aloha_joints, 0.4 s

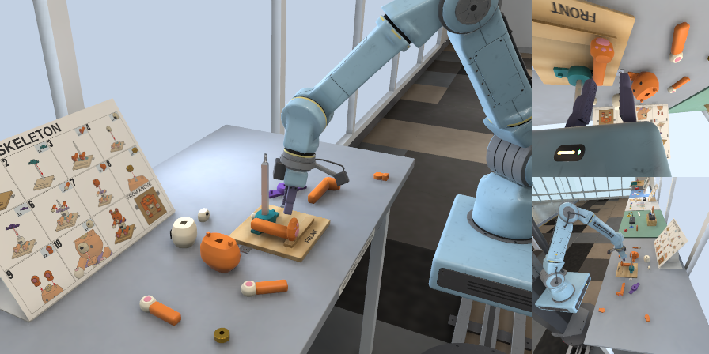R joints -53 31 -23 109 23 40 -30, 462 321 105, 10 20 -98, -48 87 13, 35. Torso joints 465. Camera 103 1110 599, 41 -80 -44, -89 -46 0
[-0.932, 0.547, -0.402, 1.903, 0.394, 0.703, -0.529, 0.48, 0.465]

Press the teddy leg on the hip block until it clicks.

[-1.095, 0.739, -0.644, 1.759, 0.333, 0.815, -0.034, 0.48, 0.465]
